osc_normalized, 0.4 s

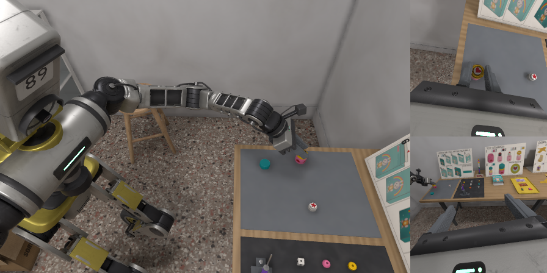R 258 -325 286, 89 34 -29, 39 -91 13, 110. L 632 342 50, 70 14 -70, 20 -98 0, 26. Base. Camera 568 -222 691, -29 60 -74, 93 37 -6

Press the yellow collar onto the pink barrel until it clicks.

[0.000, 0.000, 0.000, 0.000, 0.000, 0.000, -1.00, -0.001, 0.000, 0.126, 0.000, 0.000, 0.000, 0.76, 0.000, 0.000, 0.000]
